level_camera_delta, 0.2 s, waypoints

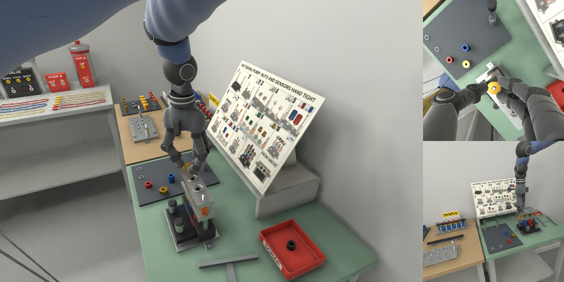R -76 413 553, -1 100 0, 95 1 -30, 16, tips 0 -22 176, 15 17 178, -15 17 178. Camera 1435, -1 53 85, 100 2 0

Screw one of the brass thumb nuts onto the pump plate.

R501499499500540500485t500514495i500490496m500490497
